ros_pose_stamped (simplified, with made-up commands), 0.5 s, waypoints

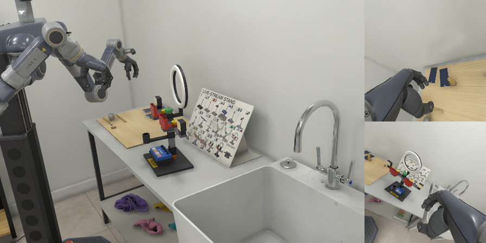R 348 -327 495, -7 16 -99, 91 42 0, 35, tips 15 22 124, 23 71 126, 7 72 126, -10 41 66, -21 39 60. L 358 571 306, -2 1 -100, -48 -87 1, 40, tips 15 -19 124, 24 -75 125, 7 -74 125, -10 -40 66, -21 -39 59. Base. Camera 641 -1601 828, 0 93 -36, 100 -2 -8
right_pose: {position: {x: 0.3480, y: -0.3272, z: 0.4949}, orientation: {x: -0.536, y: -0.840, z: -0.047, w: 0.072}}
right_gripper: {position: 0.0346}
right_thumb: {thumb_x: 0.0150, thumb_y: 0.0220, thumb_z: 0.1242}
right_index: {index_x: 0.0234, index_y: 0.0715, index_z: 0.1256}
right_middle: {middle_x: 0.0066, middle_y: 0.0717, middle_z: 0.1257}
right_ring: {ring_x: -0.0098, ring_y: 0.0405, ring_z: 0.0662}
right_little: {little_x: -0.0215, little_y: 0.0389, little_z: 0.0596}
left_pose: {position: {x: 0.3584, y: 0.5707, z: 0.3057}, orientation: {x: 0.968, y: -0.250, z: -0.011, w: 0.000}}
left_gripper: {position: 0.0402}
left_thumb: {thumb_x: 0.0150, thumb_y: -0.0192, thumb_z: 0.1239}
left_index: {index_x: 0.0242, index_y: -0.0747, index_z: 0.1249}
left_middle: {middle_x: 0.0066, middle_y: -0.0741, middle_z: 0.1249}
left_ring: {ring_x: -0.0099, ring_y: -0.0404, ring_z: 0.0660}
left_little: {little_x: -0.0213, little_y: -0.0387, little_z: 0.0592}
base: {forward: 0.0000, left: 0.0000, turn_left: 0.000}

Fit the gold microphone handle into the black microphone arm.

right_pose: {position: {x: 0.3483, y: -0.3282, z: 0.4945}, orientation: {x: -0.538, y: -0.838, z: -0.048, w: 0.072}}
right_gripper: {position: 0.0349}
right_thumb: {thumb_x: 0.0148, thumb_y: 0.0215, thumb_z: 0.1242}
right_index: {index_x: 0.0243, index_y: 0.0715, index_z: 0.1256}
right_middle: {middle_x: 0.0066, middle_y: 0.0718, middle_z: 0.1257}
right_ring: {ring_x: -0.0099, ring_y: 0.0406, ring_z: 0.0655}
right_little: {little_x: -0.0213, little_y: 0.0389, little_z: 0.0596}
left_pose: {position: {x: 0.3582, y: 0.5688, z: 0.3068}, orientation: {x: 0.969, y: -0.246, z: -0.010, w: -0.003}}
left_gripper: {position: 0.0398}
left_thumb: {thumb_x: 0.0152, thumb_y: -0.0190, thumb_z: 0.1240}
left_index: {index_x: 0.0241, index_y: -0.0747, index_z: 0.1249}
left_middle: {middle_x: 0.0065, middle_y: -0.0742, middle_z: 0.1249}
left_ring: {ring_x: -0.0099, ring_y: -0.0404, ring_z: 0.0653}
left_little: {little_x: -0.0209, little_y: -0.0387, little_z: 0.0584}
base: {forward: -0.0138, left: 0.0422, turn_left: -0.013}
